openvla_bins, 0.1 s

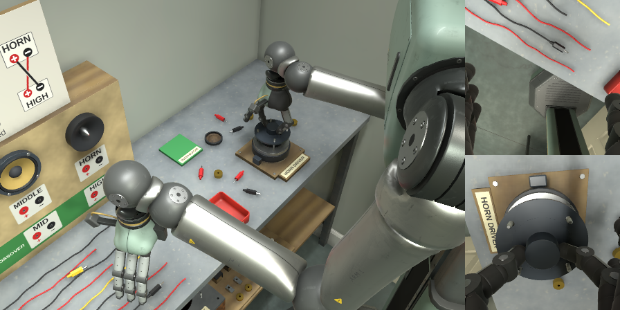R 114 -83 1310, -1 69 73, -76 -48 44, 30, tips 0 -25 144, 23 78 146, 0 23 146, -23 78 145. L -171 208 906, -1 69 72, 25 -69 67, 126, tips 0 76 145, 23 -74 147, 0 -74 147, -23 -74 147. Base. Camera 1001, 1 -69 -72

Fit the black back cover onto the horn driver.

128 129 129 128 128 128 30 128 128 128 128 128 128 128 128 128 128 128 128 128 128 128 128 128 128 255 128 128 128 128 128 128 128 128 128 128 128 128 128 128 128
